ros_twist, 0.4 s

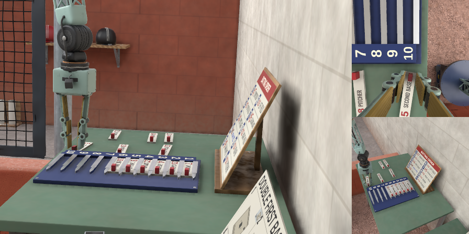R 560 -253 40, 0 0 -100, -99 14 0, 30. Camera 1005 -2039 489, -6 98 -19, 100 7 4

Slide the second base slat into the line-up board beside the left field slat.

twist: {linear: {x: 0.000, y: 0.000, z: -0.013}, angular: {x: 0.00, y: 0.00, z: 0.00}}
gripper: {position: 0.001}
